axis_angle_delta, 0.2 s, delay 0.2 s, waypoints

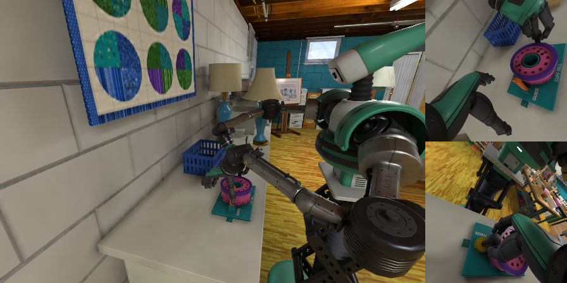R 423 -28 104, -2 1 -100, -96 29 2, 34, tips 15 22 124, 24 71 125, 6 71 125, -9 40 66, -21 39 59. L 448 216 134, 0 1 -100, -77 63 1, 96, tips 15 17 120, 21 -111 122, 4 -112 123, -12 -112 118, -28 -109 99. Base. Camera 303 800 548, 28 -90 -34, -96 -29 -1

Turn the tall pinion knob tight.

right position: 0.1 0.0 0.0; rotation: 0.00 -0.01 1.00 56.5; gripper: 3.3; thumb: 0.0 0.0 0.0; index: 0.0 -0.1 0.0; middle: 0.0 0.0 0.1; ring: 0.0 0.0 -0.1; little: 0.0 0.0 0.0
left position: 0.0 0.0 0.0; rotation: 0.01 0.99 -0.11 0.2; thumb: 0.0 0.0 0.0; middle: 0.0 0.0 -0.1; ring: 0.0 0.0 0.0; little: 0.0 0.0 0.0
base: 0.1 0.0 0.0
